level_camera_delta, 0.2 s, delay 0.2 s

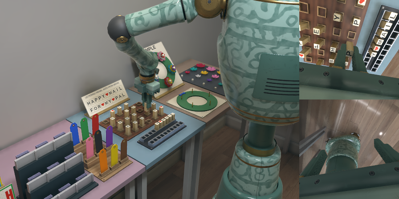R 634 838 1532, 0 100 0, 99 0 -10, 110. L -5 825 1434, -1 100 1, 75 1 -66, 15. Base. Camera 924, 0 49 87, 100 -1 0

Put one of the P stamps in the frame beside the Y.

R500500500 L527503422500500499485
